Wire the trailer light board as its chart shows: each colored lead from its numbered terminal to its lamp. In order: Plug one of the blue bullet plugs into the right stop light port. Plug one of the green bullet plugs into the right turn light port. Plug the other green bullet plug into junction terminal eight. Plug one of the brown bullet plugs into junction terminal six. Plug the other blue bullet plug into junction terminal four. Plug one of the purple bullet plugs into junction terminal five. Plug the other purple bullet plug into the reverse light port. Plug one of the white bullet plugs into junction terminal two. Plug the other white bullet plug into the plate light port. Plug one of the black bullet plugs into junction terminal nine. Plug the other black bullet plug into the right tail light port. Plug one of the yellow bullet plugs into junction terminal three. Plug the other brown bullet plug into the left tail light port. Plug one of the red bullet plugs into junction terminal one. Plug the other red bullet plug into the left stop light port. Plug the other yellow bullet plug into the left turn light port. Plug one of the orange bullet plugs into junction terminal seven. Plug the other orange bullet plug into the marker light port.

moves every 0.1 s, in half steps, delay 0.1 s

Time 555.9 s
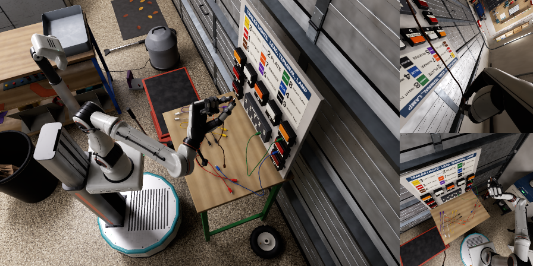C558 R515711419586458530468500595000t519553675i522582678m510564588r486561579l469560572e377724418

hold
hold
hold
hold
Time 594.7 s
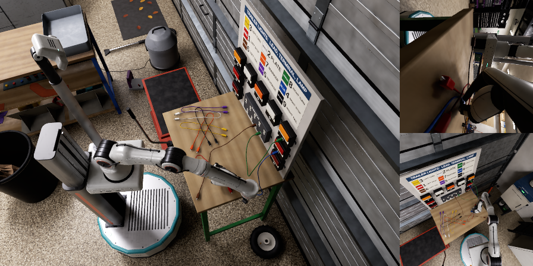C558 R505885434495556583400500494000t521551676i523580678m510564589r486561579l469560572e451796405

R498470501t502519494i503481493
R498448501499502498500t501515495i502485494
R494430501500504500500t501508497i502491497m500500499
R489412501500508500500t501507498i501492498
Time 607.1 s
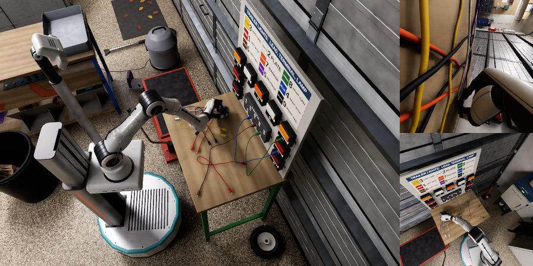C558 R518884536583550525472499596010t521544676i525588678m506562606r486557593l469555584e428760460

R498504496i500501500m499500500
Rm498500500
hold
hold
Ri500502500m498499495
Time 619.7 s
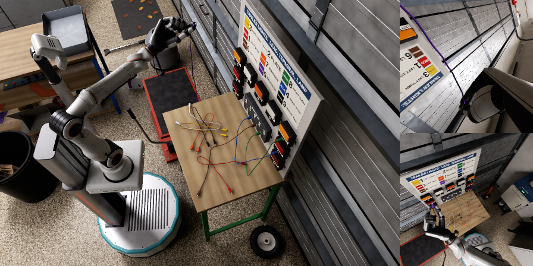C558 R478707525591458495505500600000t522551676i523580678m509564588r486561579l469560572e356725410

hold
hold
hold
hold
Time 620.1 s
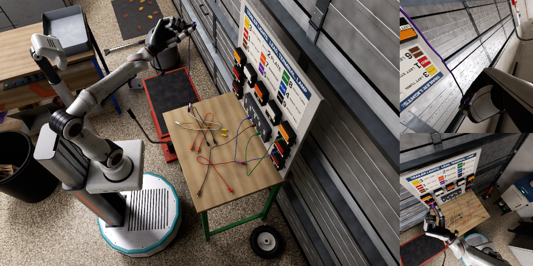C558 R478707525591458495505500600000t522551676i523580678m509564588r486561579l469560572e356725410

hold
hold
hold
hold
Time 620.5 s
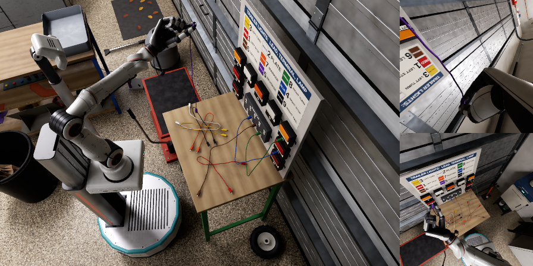C558 R478707525591458495505500600000t522551676i523580678m509564588r486561579l469560572e356725410

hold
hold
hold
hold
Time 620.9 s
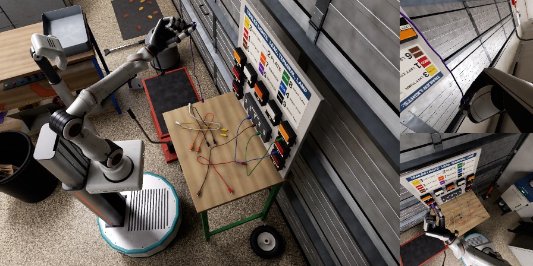C558 R478707525591458495505500600000t522551676i523580678m509564588r486561579l469560572e356725410

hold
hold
R522506514
R545514534
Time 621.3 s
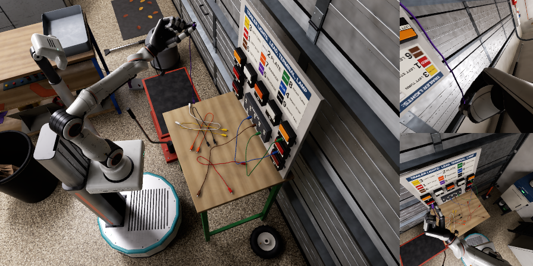C558 R478707525591458495505500600000t522551676i523580678m509564588r486561579l469560572e356725410

R566522550t501511497i502491497
R573522556t501513496i502489496
R580526559499498503500t501515495i502487495
R580532559499496507500t502517495i502485495
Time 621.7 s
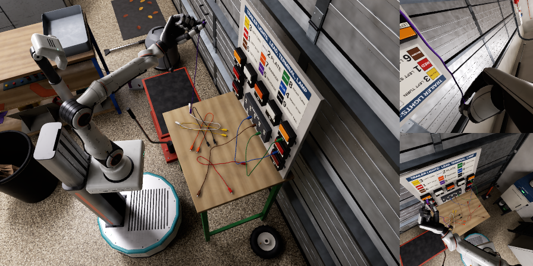C558 R490711535591458495506500600000t522551676i523580678m509564588r486561579l469560572e365723423

R576540557500494509500t503519494i503483494
R568550554499492512500t503521493i503481493
R554568543496492515500
R537584531497490517500
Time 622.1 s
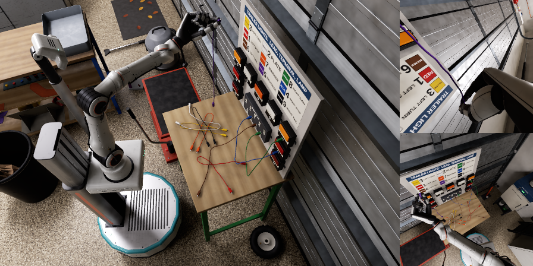C558 R508721549594465497503501600000t521552676i523580678m509564588r486561579l469560572e378725438

R515594513498490519500
R501600493496490520500
R497600475496490520500t503517494i503483494
R498598463498492519500t503519493i503481493
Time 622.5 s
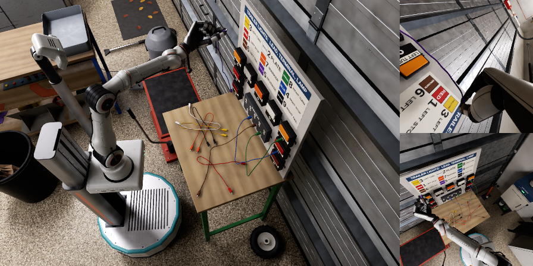C558 R513742553597478504497504600000t521552676i523580678m509564588r486561579l469560572e382727442

R502596453498492519500t503520493
R506592444496492520500
R509586436497494521500
R510582433497494521500
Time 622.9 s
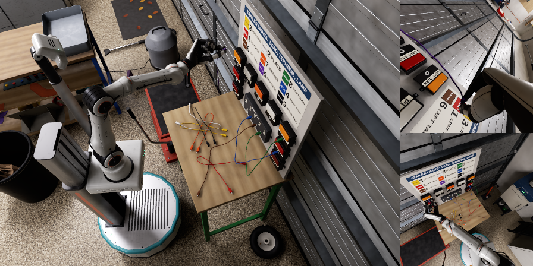C558 R513764544599491511490505599000t521552676i523580678m509564588r486561579l469560572e381726438

R511582430496494520500
R512582428496494520500
R512580428498494519500
R512580428499494521500
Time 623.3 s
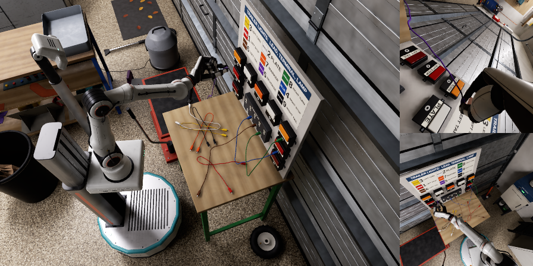C558 R515783530598506516483505598000t521552676i523580678m509564588r486561579l469560572e381725435

R513580430497494521500
R513580430496494520500
R513580430496494520500
R514580427496494520500
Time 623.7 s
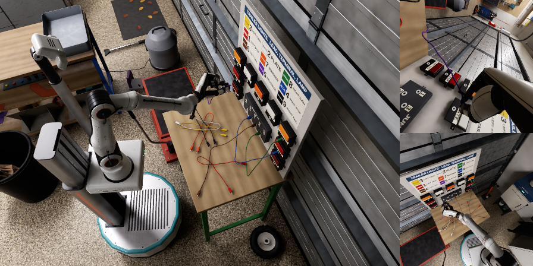C558 R518802515596520521477504597000t521552676i523580678m509564588r486561579l469560572e385726433

R514580427496494520500
R514580429496494520500
R518582431496494520500
R524582435498494519500
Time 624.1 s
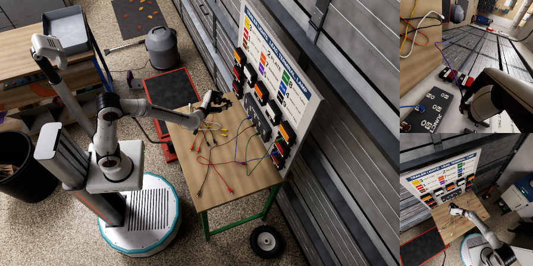C558 R520820500590534526472503596000t521552676i523580678m509564588r486561579l469560572e394728432

R539576443499494516500t503517494i503483494
R551570453498496514500t503515495i503485495
R564554476498498510500t502509498i501492498
R571534495498500505500t502510497i501491497
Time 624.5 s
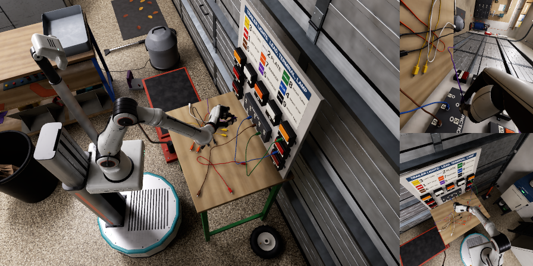C558 R528838489584545530467500594000t522552676i523580678m509564588r486561579l469560572e410735429

R567514510499500503500t502512496i502488496
R557502517t502514495i502485495
R546498518t502516494i502484494
R536498514t502518494i502482493
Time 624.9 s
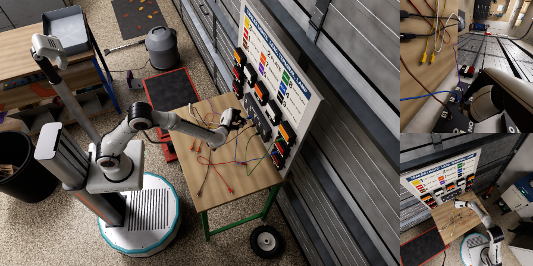C558 R543844490582548530466500594000t522552676i523581678m509564588r486561579l469560572e423744430

R519494507t502520493i503480492
hold
R497494499t502517494i503483494
Rt502511497i502490497
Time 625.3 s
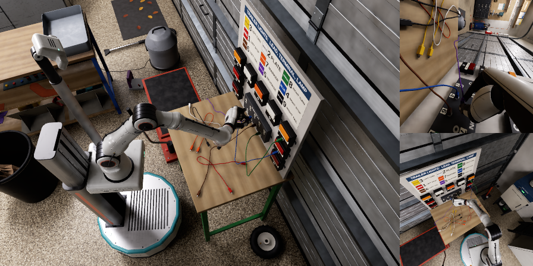C558 R548844492582548530466500594000t522552676i523580678m509564588r486561579l469560572e426747431

Rt501509498i501492498
hold
Rt501509498i501491497
R496496500
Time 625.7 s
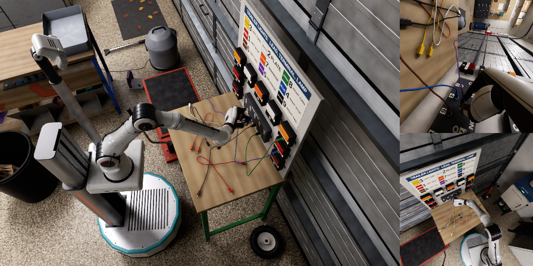C558 R548844492583548530466500594000t522552676i522581679m509564588r486561579l469560572e426747432

hold
hold
hold
hold
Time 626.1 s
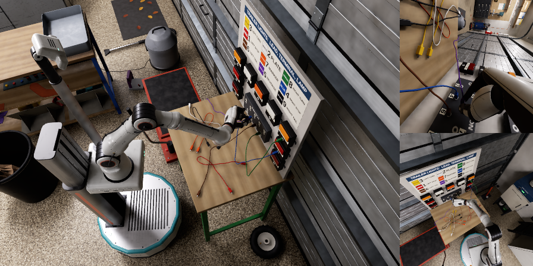C558 R548844492583548530466500594000t522552676i523581678m509564588r486561579l469560572e425746432

hold
hold
hold
hold
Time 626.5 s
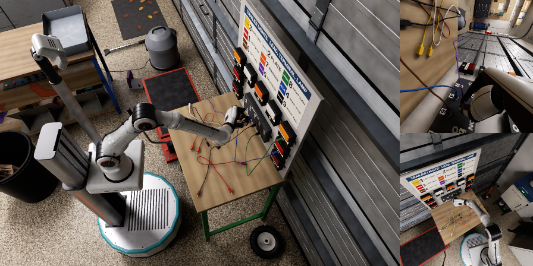C558 R548844492583548530466500594000t522552677i523581678m509564588r486561579l469560572e425746432

hold
hold
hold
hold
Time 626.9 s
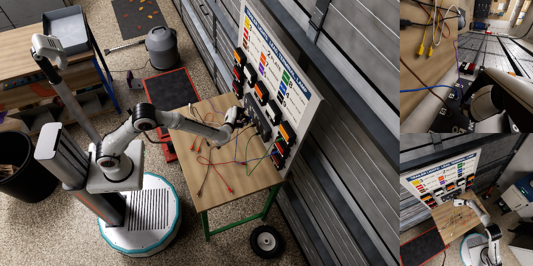C558 R548844492583548530466500594000t522552677i523581678m509564588r486561579l469560572e425746432

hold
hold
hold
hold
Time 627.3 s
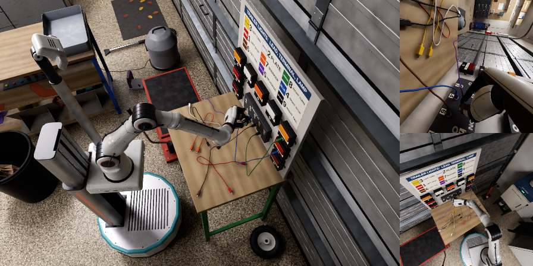C558 R548844492583548530466500594000t522552677i523581678m509564588r486561579l469560572e425746432

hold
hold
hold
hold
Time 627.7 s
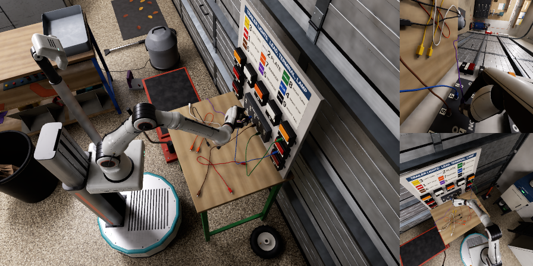C558 R548844492583548530466500594000t522551677i523581678m509564588r486561579l469560572e425746432

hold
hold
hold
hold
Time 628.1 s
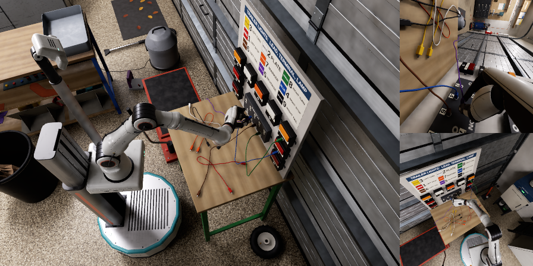C558 R548844492583548530466500594000t522551677i523581678m509564588r486561579l469560572e425746432

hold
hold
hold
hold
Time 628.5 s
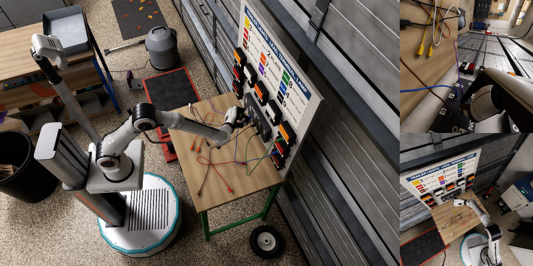C558 R548844492583548530466500594000t522551677i523581678m509564588r486561579l469560572e425746432

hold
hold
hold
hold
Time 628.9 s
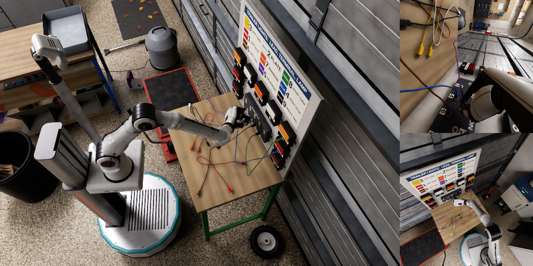C558 R548844492583548530466500594000t522551677i523581678m509564588r486561579l469560572e425746432

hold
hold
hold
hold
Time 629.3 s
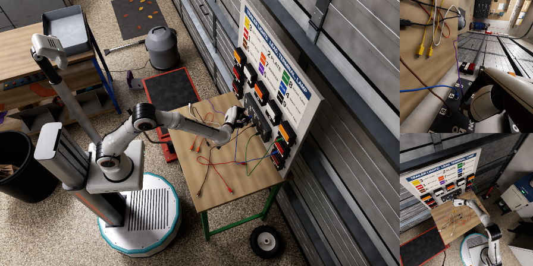C558 R548844492583548530466500594000t522551677i523581678m509564588r486561579l469560572e425746432

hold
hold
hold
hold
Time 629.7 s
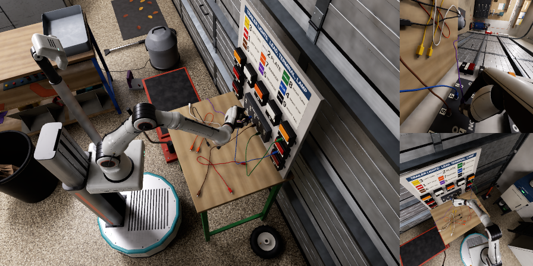C558 R548844492583548530466500594000t522551677i523581678m509564588r486561579l469560572e425746432

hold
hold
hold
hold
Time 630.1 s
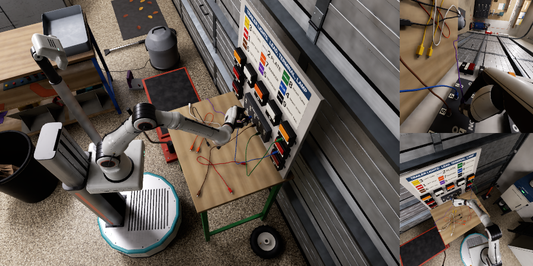C558 R548844492583548530466500594000t522551677i523581678m509564588r486561579l469560572e425746432

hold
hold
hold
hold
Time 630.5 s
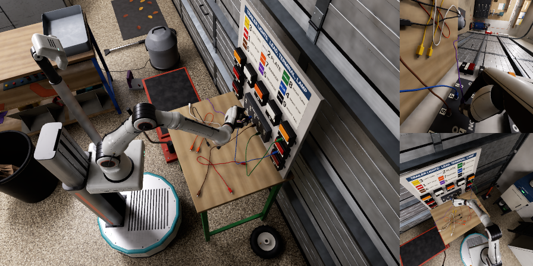C558 R548844492583548530466500594000t522551677i523581678m509564588r486561579l469560572e425746432

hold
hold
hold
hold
